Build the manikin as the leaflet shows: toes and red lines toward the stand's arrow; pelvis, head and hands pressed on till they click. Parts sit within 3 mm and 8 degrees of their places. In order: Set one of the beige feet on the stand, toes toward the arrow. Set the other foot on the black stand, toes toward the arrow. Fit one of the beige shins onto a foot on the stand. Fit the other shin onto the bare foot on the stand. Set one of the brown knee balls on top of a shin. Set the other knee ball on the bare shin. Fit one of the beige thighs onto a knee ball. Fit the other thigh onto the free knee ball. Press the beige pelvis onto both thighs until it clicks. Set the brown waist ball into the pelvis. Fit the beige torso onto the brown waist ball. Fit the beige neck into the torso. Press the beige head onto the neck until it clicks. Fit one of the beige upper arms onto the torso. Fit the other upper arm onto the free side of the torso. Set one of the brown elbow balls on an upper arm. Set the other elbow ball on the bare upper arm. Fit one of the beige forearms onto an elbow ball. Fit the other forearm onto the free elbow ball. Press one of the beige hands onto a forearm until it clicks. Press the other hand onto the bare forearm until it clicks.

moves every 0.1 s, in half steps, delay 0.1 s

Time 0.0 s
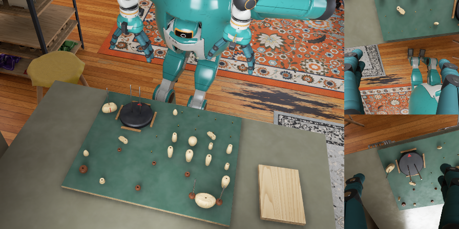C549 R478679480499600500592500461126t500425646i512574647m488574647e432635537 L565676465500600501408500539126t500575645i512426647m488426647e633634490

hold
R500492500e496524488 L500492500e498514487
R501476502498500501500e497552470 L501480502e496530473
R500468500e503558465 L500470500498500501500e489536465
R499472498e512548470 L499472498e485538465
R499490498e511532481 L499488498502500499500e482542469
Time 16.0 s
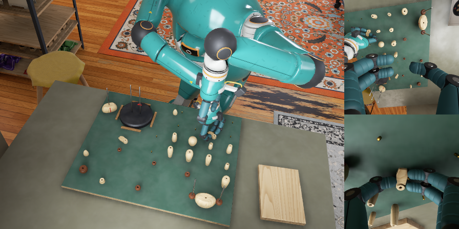C549 R555744439514598486566501575014t500484630i512516630m488513631e490669492 L538668398501600500461501408023t500521629i512480631m488480631e603640416

Ri500501500m500495500
Rm500495500
Rt500503499i500498500m500499499
Rt500506497i500496499m500499498
Rt500508496i500494498m500497497
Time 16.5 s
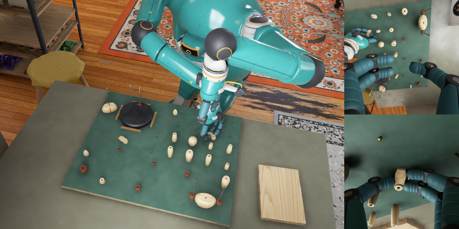C549 R555744438514598486566501575014t500482629i512516630m488510631e490669492 L538668397501600500461501408023t500521629i512480631m488480631e603640416

Rm500496497
Rt500505498m500495498
Ri500496499m500496498
Rt500504498
hold
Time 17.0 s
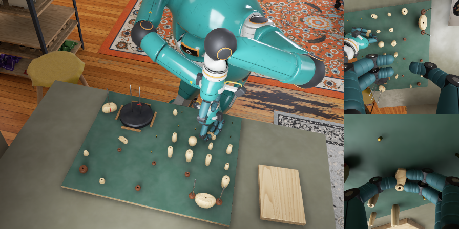C549 R555744439514598486566501575012t500484629i512514630m488510630e490669492 L538668397501600500461501408023t500521629i512480631m488480631e603640416

hold
R500496500
R500490500
R496478502500504500500
R490468503500508500500
R476458510500514500500
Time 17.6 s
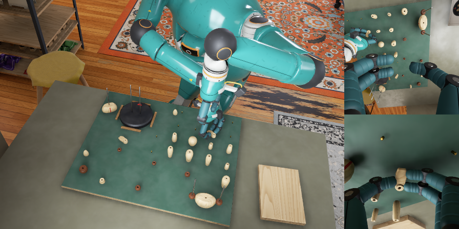C549 R554740439514598485568502574012t500484629i512514630m488510630e489668492 L538668397501600500461501408023t500521629i512480631m488480631e603640416

R460450513501520502500
R444442519503522501500
R433440522503526501500e437452522
R425442524503528501500e434450528
R424444527503528501500t500505498i500495498m500495498
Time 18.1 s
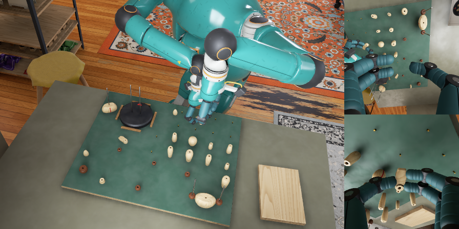C549 R538724444509598483583502556012t500484629i512514630m488510630e472655497 L538668397501600500461501408023t500521629i512480631m488480631e603640416

R423446525502528499500t500506498
R421448526501528502500t500506497
R421450526501528502500t500505497
R419450527500530500500t500505498i500496499m500496498e443460551
R419452527500528500500i500496498m500495497
